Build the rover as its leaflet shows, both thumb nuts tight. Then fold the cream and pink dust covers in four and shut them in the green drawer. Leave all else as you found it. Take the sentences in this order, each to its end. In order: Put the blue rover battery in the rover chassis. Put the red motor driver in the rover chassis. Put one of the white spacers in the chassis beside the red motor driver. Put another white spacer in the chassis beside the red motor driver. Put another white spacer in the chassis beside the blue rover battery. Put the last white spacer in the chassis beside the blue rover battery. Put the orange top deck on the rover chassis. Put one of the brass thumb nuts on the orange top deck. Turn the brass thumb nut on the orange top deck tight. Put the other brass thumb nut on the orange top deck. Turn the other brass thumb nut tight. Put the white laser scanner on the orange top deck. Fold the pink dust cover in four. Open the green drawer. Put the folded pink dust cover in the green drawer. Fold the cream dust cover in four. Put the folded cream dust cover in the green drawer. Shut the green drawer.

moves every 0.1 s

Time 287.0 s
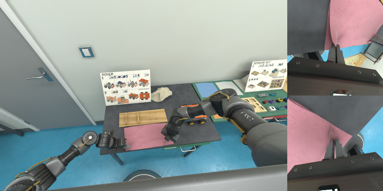C550 R541705319500600500579500438014e586592320 L471703305556582508582443511002e394630253 E495550

R503500497500500500533
R504500497
R504500497500500500515
R504500496
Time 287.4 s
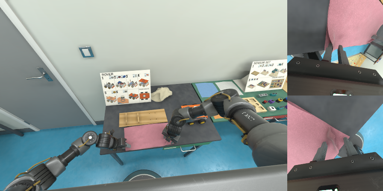C550 R543705318500600500579500438051e587592320 L471703305556582508582443511018e394630253 E495550

R503500497
R502500498
hold
hold
hold
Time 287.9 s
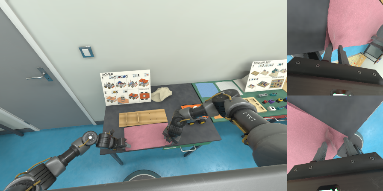C550 R543705317500600500579500438051e588592319 L471703305556582508582443511018e394630253 E495550

R500496500 L498496500
R500492500 L495492499500500500503
R500485501 L491487499
R501480500 L488482498500500500507
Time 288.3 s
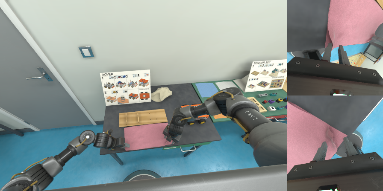C550 R543701317500600500579500438051e589590320 L468699305556583508582444511025e391629253 E495550

R503477499 L486479499
R507477499 L485478500500500500504
R511478498 L487478502
R515478497 L487478503500500500505
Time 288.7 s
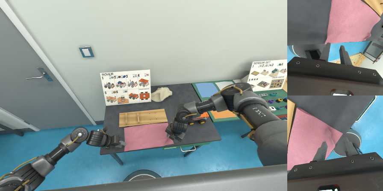C550 R547691316500600500579500438051e595584321 L463690305556583508582444511034e385626253 E495550

R518479496 L488478504
R519479497e518481499 L487478505500500500504
R519479496 L488478504
R518479496 L487478504
